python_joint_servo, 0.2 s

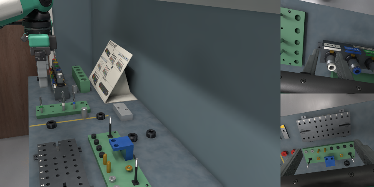R joints 127 77 -108 115 -75 102 -141, 461 -425 334, 0 0 -100, 0 100 0, 110. L joints 105 42 -107 116 -83 79 -109, 507 167 194, 0 0 -100, 2 100 0, 36. Torso joints 697. Base. Camera 436 -1146 568, 39 84 -38, 91 -40 6
right.servo_j([2.217, 1.336, -1.893, 2.008, -1.312, 1.783, -2.465])
right.gripper.move(0.110)
left.servo_j([1.838, 0.741, -1.875, 2.032, -1.451, 1.379, -1.909])
left.gripper.move(0.036)
torso.move(0.697)
base.move(0.000, 0.000, 0.000)

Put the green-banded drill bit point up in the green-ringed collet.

left.servo_j([1.804, 0.619, -1.854, 2.036, -1.468, 1.356, -1.780])
